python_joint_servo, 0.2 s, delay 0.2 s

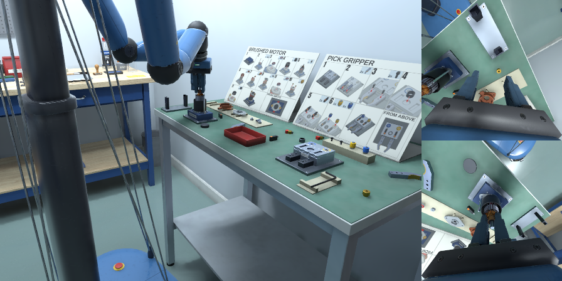R joints -33 9 103 1 -101 -7, 453 30 125, 15 12 -98, -64 77 0, 16. L joints -7 18 88 0 -107 -47, 541 161 107, 0 0 -100, 80 60 0, 56. Torso joints 843. Base. Camera -353 -926 380, 63 69 -36, 74 -67 1
right.servo_j([-0.574, 0.163, 1.804, 0.019, -1.771, -0.118])
right.gripper.move(0.016)
left.servo_j([-0.119, 0.319, 1.543, 0.000, -1.859, -0.812])
left.gripper.move(0.056)
torso.move(0.843)
base.move(0.000, 0.000, 0.000)

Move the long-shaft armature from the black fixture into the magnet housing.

right.servo_j([-0.574, 0.161, 1.799, 0.019, -1.763, -0.118])
right.gripper.move(0.009)
